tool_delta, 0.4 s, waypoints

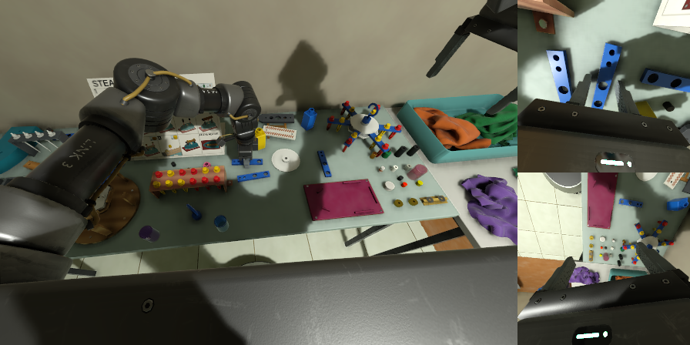R 375 207 317, 0 100 0, -43 0 90, 110. L -47 611 447, 0 100 -1, -2 1 100, 44. Base. Camera 1448, 0 84 54, 100 0 0

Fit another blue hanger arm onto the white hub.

R500500500 L499500503500500500471 B500500500
